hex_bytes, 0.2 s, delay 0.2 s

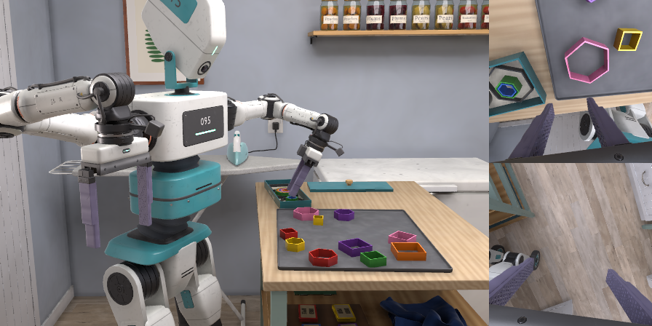R -234 322 931, 0 100 0, -50 0 -87, 128. L 162 469 1754, -45 89 0, 1 1 -100, 58. Base. Camera 1418, 0 21 98, 100 1 0

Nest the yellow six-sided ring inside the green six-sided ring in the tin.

800800800800800800000805AB07FD8507FC8C588D800800800
